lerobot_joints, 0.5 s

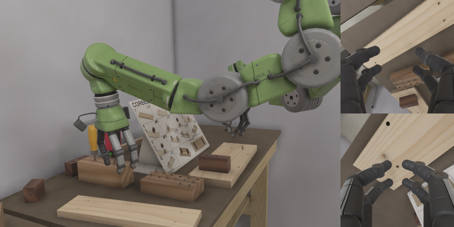R joints 19 4 30 76 132 130 52, 517 -351 102, 10 -5 -99, 47 88 0, 16, tips 18 -16 147, 18 16 146, -18 16 147, -18 -16 147. L joints 20 -17 71 57 125 151 -93, 458 301 161, -2 -14 -99, 97 -22 1, 57, tips 18 37 146, 18 -37 146, -18 -36 146, -18 37 146. Torso joints 784. Base. Camera -170 782 420, 67 -72 -17, -74 -68 -4
{"right_j1.pos": 18.8, "right_j2.pos": 3.6, "right_j3.pos": 30.3, "right_j4.pos": 76.0, "right_j5.pos": 131.9, "right_j6.pos": 130.0, "right_j7.pos": 52.2, "right_grip.pos": 13, "right_thumb_x.pos": 18.1, "right_thumb_y.pos": -16.2, "right_thumb_z.pos": 147.0, "right_index_x.pos": 18.4, "right_index_y.pos": 15.9, "right_index_z.pos": 146.4, "right_middle_x.pos": -18.4, "right_middle_y.pos": 16.1, "right_middle_z.pos": 146.5, "right_ring_x.pos": -18.4, "right_ring_y.pos": -15.9, "right_ring_z.pos": 146.7, "left_j1.pos": 19.8, "left_j2.pos": -16.8, "left_j3.pos": 70.6, "left_j4.pos": 56.6, "left_j5.pos": 124.6, "left_j6.pos": 151.3, "left_j7.pos": -92.7, "left_grip.pos": 45, "left_thumb_x.pos": 18.3, "left_thumb_y.pos": 36.7, "left_thumb_z.pos": 146.5, "left_index_x.pos": 18.4, "left_index_y.pos": -36.5, "left_index_z.pos": 146.2, "left_middle_x.pos": -18.4, "left_middle_y.pos": -36.3, "left_middle_z.pos": 146.3, "left_ring_x.pos": -18.4, "left_ring_y.pos": 37.0, "left_ring_z.pos": 146.2, "t1.pos": 783.6, "forward.pos": 0.0, "left.pos": 0.0, "turn_left.pos": 0.0}

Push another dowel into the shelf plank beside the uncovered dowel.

{"right_j1.pos": 0.8, "right_j2.pos": 3.3, "right_j3.pos": 31.1, "right_j4.pos": 76.5, "right_j5.pos": 127.4, "right_j6.pos": 133.9, "right_j7.pos": 67.4, "right_grip.pos": 13, "right_thumb_x.pos": 18.5, "right_thumb_y.pos": -16.1, "right_thumb_z.pos": 146.7, "right_index_x.pos": 18.4, "right_index_y.pos": 16.0, "right_index_z.pos": 146.2, "right_middle_x.pos": -18.4, "right_middle_y.pos": 16.3, "right_middle_z.pos": 146.3, "right_ring_x.pos": -18.4, "right_ring_y.pos": -16.1, "right_ring_z.pos": 146.5, "left_j1.pos": 19.8, "left_j2.pos": -16.7, "left_j3.pos": 70.1, "left_j4.pos": 56.8, "left_j5.pos": 125.0, "left_j6.pos": 151.0, "left_j7.pos": -92.4, "left_grip.pos": 46, "left_thumb_x.pos": 18.3, "left_thumb_y.pos": 36.9, "left_thumb_z.pos": 146.5, "left_index_x.pos": 18.4, "left_index_y.pos": -36.9, "left_index_z.pos": 146.3, "left_middle_x.pos": -18.4, "left_middle_y.pos": -36.6, "left_middle_z.pos": 146.4, "left_ring_x.pos": -18.4, "left_ring_y.pos": 37.3, "left_ring_z.pos": 146.2, "t1.pos": 785.4, "forward.pos": 0.0, "left.pos": -0.1, "turn_left.pos": 0.0}
